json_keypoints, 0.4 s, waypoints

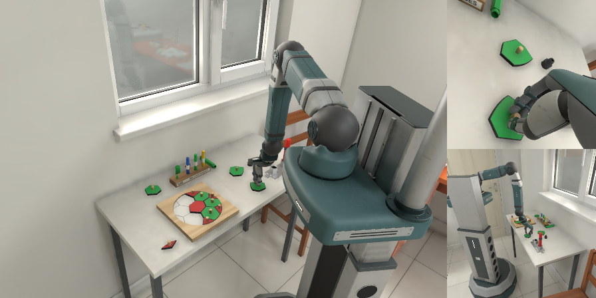R 99 -434 28, -1 21 -98, 5 -98 -21, 6, tips 15 35 124, 24 55 126, 7 56 125. Base. Camera 418 620 859, -13 -84 -52, -99 12 4
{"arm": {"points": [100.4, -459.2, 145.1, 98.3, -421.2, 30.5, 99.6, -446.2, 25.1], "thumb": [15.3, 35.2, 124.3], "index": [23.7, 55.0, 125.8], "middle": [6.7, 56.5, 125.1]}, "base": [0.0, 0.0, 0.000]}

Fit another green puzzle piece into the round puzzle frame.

{"arm": {"points": [85.1, -465.5, 153.9, 98.2, -425.1, 41.2, 96.0, -444.3, 35.9], "thumb": [15.5, 39.4, 123.0], "index": [23.0, 52.9, 125.2], "middle": [6.7, 54.5, 124.1]}, "base": [-0.1, 0.0, 0.000]}
